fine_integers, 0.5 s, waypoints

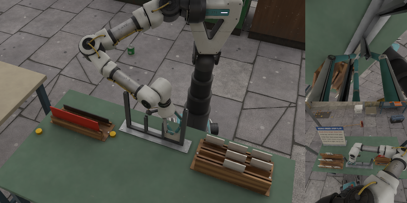R 347 -173 81, 4 23 -97, -93 37 5, 12, tips 0 -6 199, 13 8 199, -13 8 199. Base. Camera 1214 -247 1223, -68 -2 -73, -3 100 0
34724,-17267,8130,-16658,24595,2514,1222,0,-623,19928,1316,833,19882,-1342,820,19913,0,0,0

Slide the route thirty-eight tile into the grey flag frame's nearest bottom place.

34788,-17248,7738,-16637,24592,2481,1111,0,-522,19927,1306,831,19977,-1246,821,19913,-8,-9,0
